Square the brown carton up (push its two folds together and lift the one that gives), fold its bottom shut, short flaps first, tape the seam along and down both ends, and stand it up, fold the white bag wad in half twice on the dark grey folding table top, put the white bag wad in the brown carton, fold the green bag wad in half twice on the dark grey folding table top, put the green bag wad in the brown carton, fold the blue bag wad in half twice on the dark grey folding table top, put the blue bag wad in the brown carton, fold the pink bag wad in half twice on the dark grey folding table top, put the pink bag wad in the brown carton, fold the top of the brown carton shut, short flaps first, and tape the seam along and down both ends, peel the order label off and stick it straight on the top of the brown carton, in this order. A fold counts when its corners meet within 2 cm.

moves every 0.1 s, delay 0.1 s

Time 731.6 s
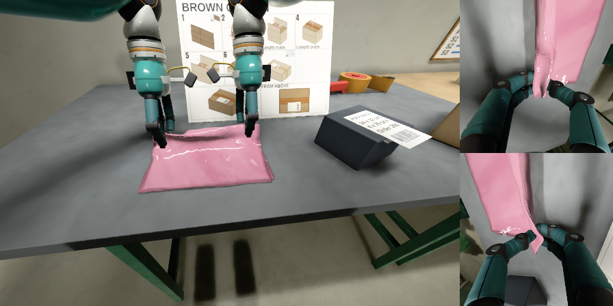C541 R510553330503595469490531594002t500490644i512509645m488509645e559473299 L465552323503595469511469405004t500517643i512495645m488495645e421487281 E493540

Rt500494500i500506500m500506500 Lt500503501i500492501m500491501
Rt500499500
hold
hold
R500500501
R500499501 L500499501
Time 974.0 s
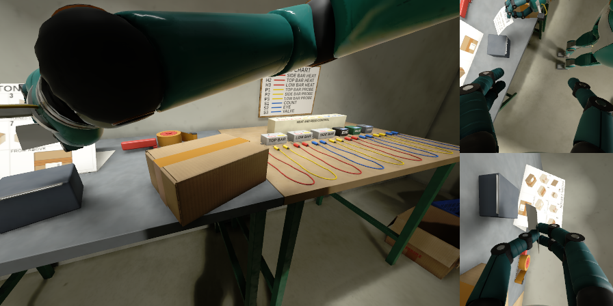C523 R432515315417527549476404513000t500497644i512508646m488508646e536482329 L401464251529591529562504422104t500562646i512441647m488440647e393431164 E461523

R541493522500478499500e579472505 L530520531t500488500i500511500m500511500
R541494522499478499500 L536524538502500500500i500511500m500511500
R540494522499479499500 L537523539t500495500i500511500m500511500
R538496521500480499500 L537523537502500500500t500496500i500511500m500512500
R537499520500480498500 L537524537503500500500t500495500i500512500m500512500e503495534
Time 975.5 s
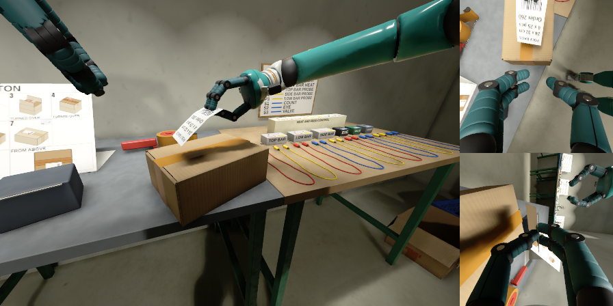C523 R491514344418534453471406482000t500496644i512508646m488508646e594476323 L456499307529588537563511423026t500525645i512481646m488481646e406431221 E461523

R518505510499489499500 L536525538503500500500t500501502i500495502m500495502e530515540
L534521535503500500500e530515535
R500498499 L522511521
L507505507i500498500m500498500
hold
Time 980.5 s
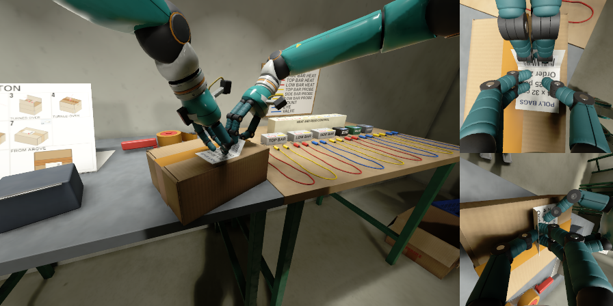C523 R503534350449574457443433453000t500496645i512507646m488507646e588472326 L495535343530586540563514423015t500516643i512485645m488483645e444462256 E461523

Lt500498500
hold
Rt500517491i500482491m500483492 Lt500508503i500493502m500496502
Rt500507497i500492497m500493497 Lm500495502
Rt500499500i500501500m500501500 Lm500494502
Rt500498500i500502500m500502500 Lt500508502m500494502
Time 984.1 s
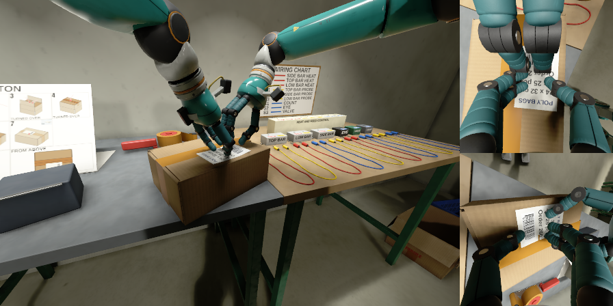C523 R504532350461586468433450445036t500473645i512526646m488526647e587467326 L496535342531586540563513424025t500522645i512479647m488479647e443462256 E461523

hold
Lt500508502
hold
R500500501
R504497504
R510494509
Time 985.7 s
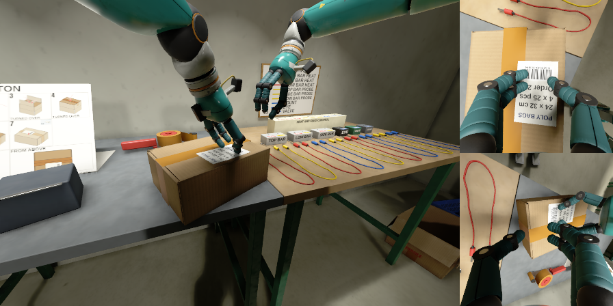C523 R526518365463588471432453444036t500473645i512526646m488526647e593461323 L501535346530587540563513423029t500526646i512479647m488479647e451465258 E461523

L500504503t500496500
L503498506t500496500
L508496510
L512498512t500499500
L510505508t500501500
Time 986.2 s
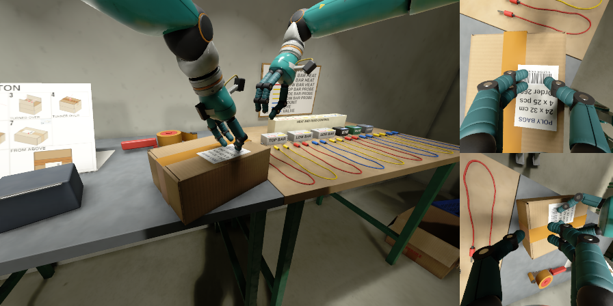C523 R526518365463588471432453444036t500473645i512526646m488526647e593461322 L503534348530587539563513423024t500520645i512479647m488479647e455467259 E461523

L505511503t500502500
L500510501
Lt500503501
L499504500
L499497500t500504502
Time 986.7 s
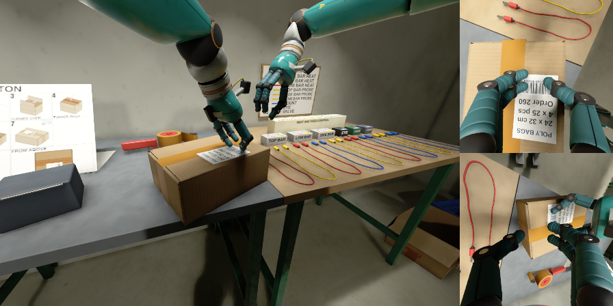C523 R526518365463588471432453444036t500473645i512526646m488526647e593461323 L506535351531586540563513423024t500520644i512479647m488479646e461471259 E461523

L499495500
hold
Lt500499500
hold
hold
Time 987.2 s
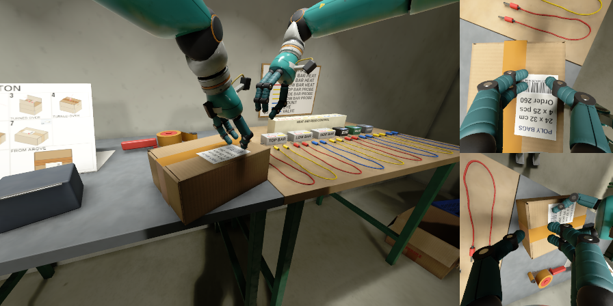C523 R526518365463588471432453444036t500473645i512526646m488526647e593461322 L506534350530587540563514423027t500523646i512479647m488479647e460469259 E461523

hold
hold
L500501500
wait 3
R505483503t500494500i500507500m500506499 L495483495t500506500i500494500m500495500e489480499
R511465505t500488500i500512500m500512499 L490466489t500514500i500486500m500486500
R518460501500500500500m500511500 L485463480t500516500i500484500m500484500
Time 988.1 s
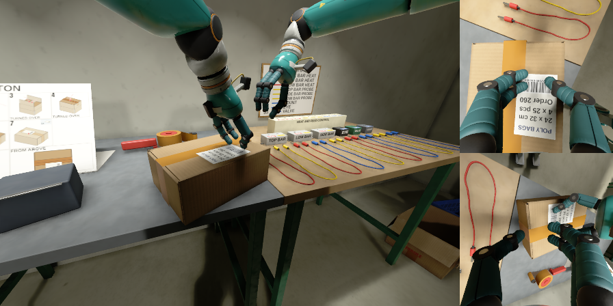C523 R527516365463588470432453444038t500472645i512527647m488527647e593460322 L505532349530587540562513423028t500523646i512478647m488478647e458466259 E461523

R522469494 L485473470
R526472490 L482477464
R528473488 L482479460e463459478
R529474487 L482481458
R527476487 L482481457
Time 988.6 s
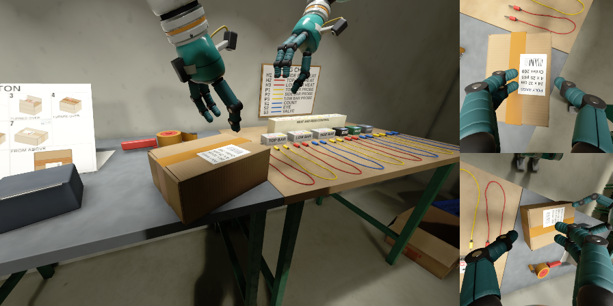C523 R539497363463588471432453444059t500461645i512537646m488538647e601453316 L496516333530587540563514423059t500539646i512463647m488463647e438444251 E461523

R517485492 L482480458
R506495497 L483482461e477472471
L489490476
L496496493
hold
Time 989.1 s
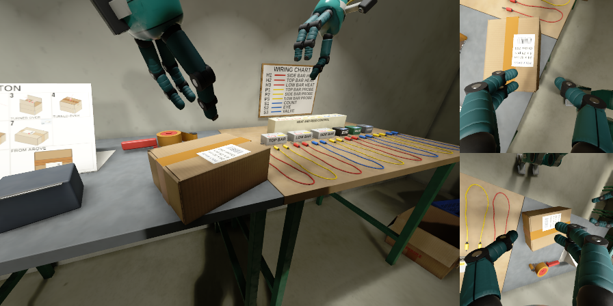C523 R547490359463588470432453444059t500461645i512537646m488538647e606450312 L487506313530586540563514423059t500539646i512462647m488462647e425428237 E461523

hold
hold
hold
hold
L501500500
hold
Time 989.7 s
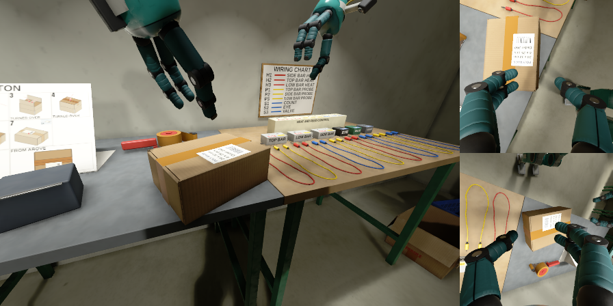C523 R547491359463588470432453444059t500461645i512537646m488538647e606450312 L487506313530587540563514423059t500539646i512462647m488462647e425428237 E461523

hold
hold
hold
hold
hold
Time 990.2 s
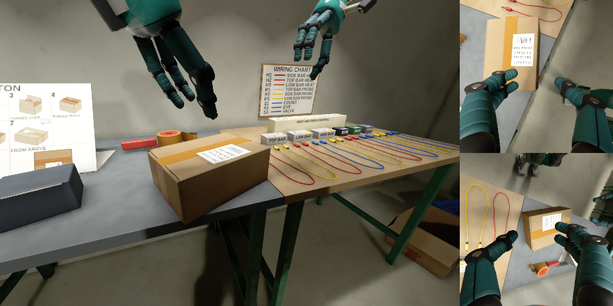C523 R547491359463588470432453444059t500461645i512537646m488538647e606450312 L487506313530587540563514423059t500539646i512462647m488462647e425428237 E461523

hold
hold
hold
hold
hold
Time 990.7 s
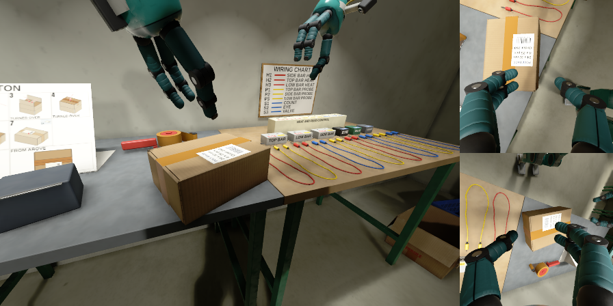C523 R547491359463588470432453444059t500461645i512537646m488538647e606450312 L487506313530587540563514423059t500539646i512462647m488462647e425428237 E461523

done
